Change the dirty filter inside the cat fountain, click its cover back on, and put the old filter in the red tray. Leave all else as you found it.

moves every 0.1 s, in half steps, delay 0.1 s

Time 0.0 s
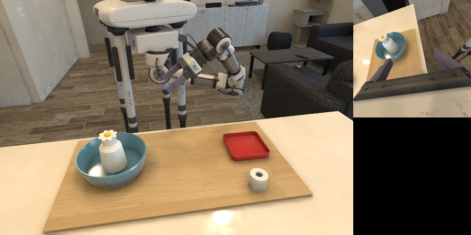C532 R485584434419557485485505599110e565615499

hold
R497500497500498500500
R491502492502494499500
R481504485503486497500
R470504475505478494500
R461504467507472494500
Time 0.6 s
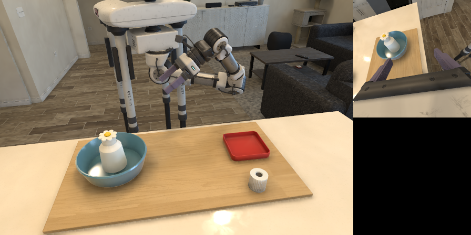C532 R482584432421558480479504598110e565614498

R456506463508468493500
R453506459508464493500
R453506459508464493500
R453506459507464494500
R453506459507464494500
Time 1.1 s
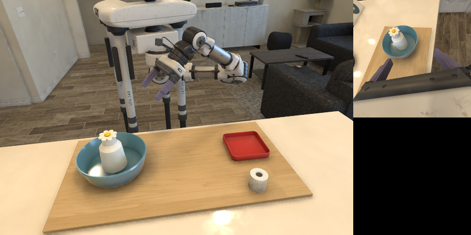C532 R471586422433565464452499587110e566599497

R453506459508464493500
R455506459508464493500
R457510458508462493500
R459512458506462492500
R459512460506464492500e454414455
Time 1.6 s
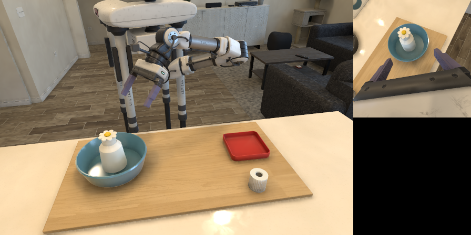C532 R459588412451572450426497568110e561575491

R461514457508464493500e453446432
R464518456508464493500e451472416
R466520456508464493500e447486409
R467518459507466494500e446492414
R471518463507468494500e446494422
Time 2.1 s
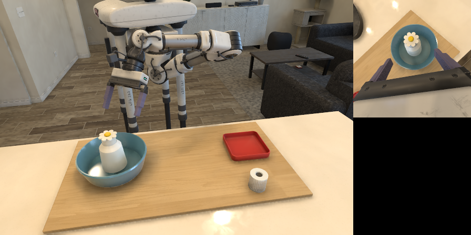C532 R450593401473579444409498541110e548561473

R479516471505474494500e456500440
R486512481503482495500e469504459
R493506490e483504478
Re495504491
R500500500500500500500
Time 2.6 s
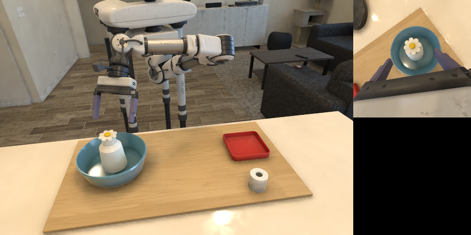C532 R445596395485581444403500526110e539561460

hold
R500500500500500500488
R499506498
R498518492e500522485
R494538485e499548469
R491560476e496554466
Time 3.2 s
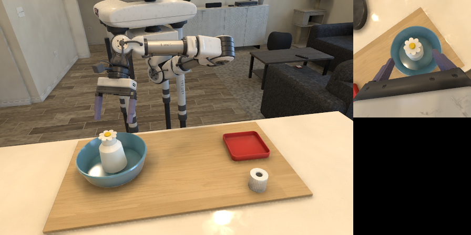C532 R445598395485581443403500526098e539566456

R490568472
R490564474
R493554475
R493548475
R493538477
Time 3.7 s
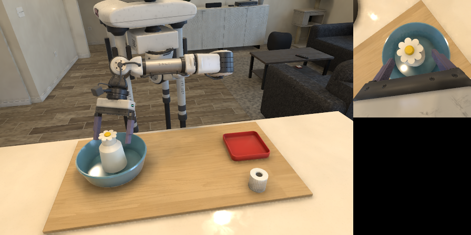C532 R443614388485581444403500526098e537574451

R495530483
R497518488
hold
hold
R500500500500500500462
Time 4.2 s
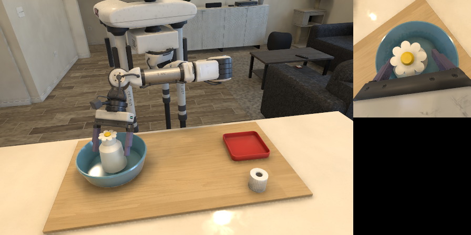C532 R442619385485581444403500526098e536576449

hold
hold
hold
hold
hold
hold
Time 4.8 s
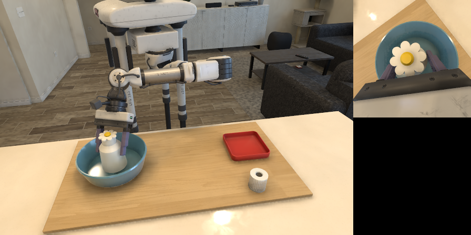C532 R442619385485581444403500526072e536576449

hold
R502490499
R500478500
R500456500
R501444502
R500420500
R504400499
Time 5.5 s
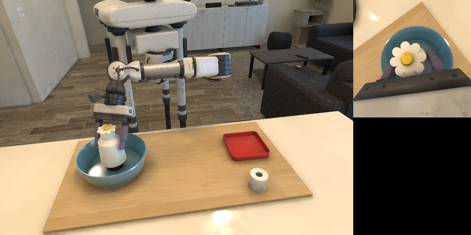C532 R442612385485581444403500526073e535573450

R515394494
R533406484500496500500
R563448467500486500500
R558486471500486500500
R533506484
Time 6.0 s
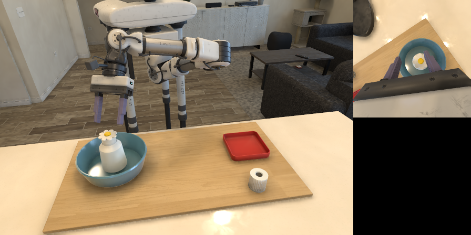C532 R448589381487581443402500522060e535564454

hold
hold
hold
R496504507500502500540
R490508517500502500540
